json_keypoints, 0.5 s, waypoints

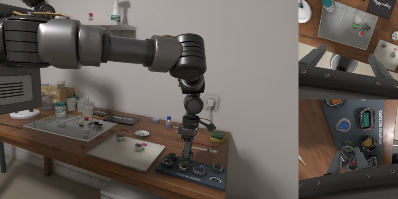R 550 -488 821, 0 0 -100, -99 -16 0, 33. L 425 201 1161, 25 7 -97, 28 -96 0, 110. Base. Camera -191 -743 1209, 83 51 -22, 54 -84 6
{"right": {"points": [550.1, -487.8, 940.8, 576.0, -483.4, 820.8, 523.7, -491.8, 820.9]}, "left": {"points": [395.3, 191.9, 1276.9, 443.2, 138.2, 1160.9, 406.9, 263.0, 1161.0]}, "base": [0.0, 0.0, 0.000]}

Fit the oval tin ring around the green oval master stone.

{"right": {"points": [549.1, -486.0, 922.7, 573.9, -481.9, 802.7, 524.4, -490.4, 802.7]}, "left": {"points": [394.9, 192.3, 1276.8, 442.8, 138.5, 1160.9, 406.6, 263.4, 1160.9]}}
